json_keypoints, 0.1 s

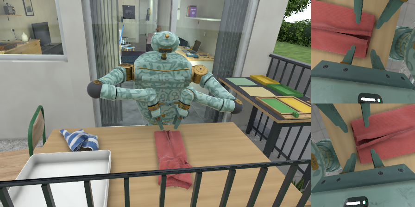R 339 -11 843, 5 37 -93, 100 0 5, 44. L 336 73 847, 6 -31 -95, -100 -1 -6, 45. Base. Camera 1322 -114 1461, -90 6 -43, 4 100 4
{"right": {"points": [333.2, -55.5, 954.4, 307.2, -10.7, 841.6, 370.7, -11.0, 844.7]}, "left": {"points": [329.1, 109.6, 961.3, 303.3, 72.3, 845.5, 368.3, 72.9, 849.1]}, "base": [0.0, 0.0, 0.000]}

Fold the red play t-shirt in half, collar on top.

{"right": {"points": [331.5, -55.0, 951.2, 306.2, -10.8, 837.9, 369.6, -11.0, 841.5]}, "left": {"points": [328.9, 110.2, 957.9, 303.0, 72.9, 842.1, 368.0, 73.6, 845.6]}}
